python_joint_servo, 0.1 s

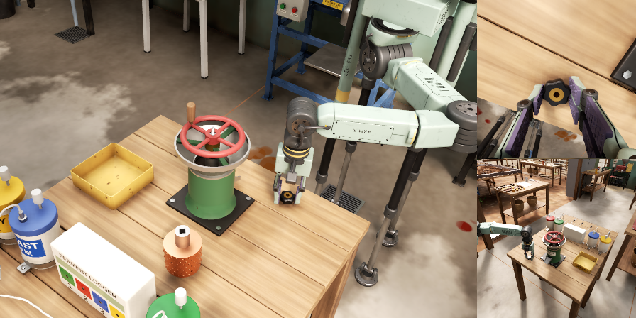R joints -55 95 88 116 85 89 -86, 663 -23 22, 0 0 -100, 43 -91 0, 38. Torso joints 618. Base. Camera 1479 342 902, -63 -41 -66, -58 81 6
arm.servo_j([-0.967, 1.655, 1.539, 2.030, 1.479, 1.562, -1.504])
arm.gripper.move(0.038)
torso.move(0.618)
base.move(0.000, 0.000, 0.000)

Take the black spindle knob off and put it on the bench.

arm.servo_j([-0.967, 1.653, 1.543, 2.031, 1.483, 1.560, -1.504])
arm.gripper.move(0.051)
